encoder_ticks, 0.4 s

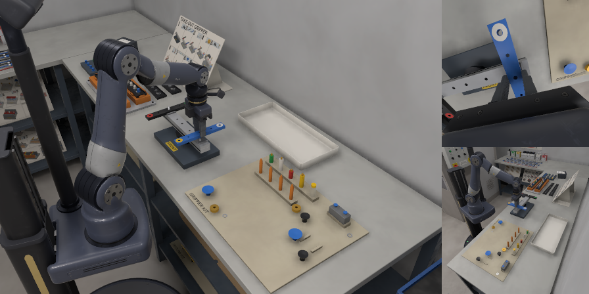R joints -34 27 86 0 66 19, 422 246 142, 0 0 -100, 26 -97 0, 29. Torso joints 486. Camera 144 -961 972, 23 77 -59, 95 -30 -3
1658,2360,3028,2045,2804,2268,29,486

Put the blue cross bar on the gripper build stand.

1658,2369,3039,2045,2785,2268,0,486
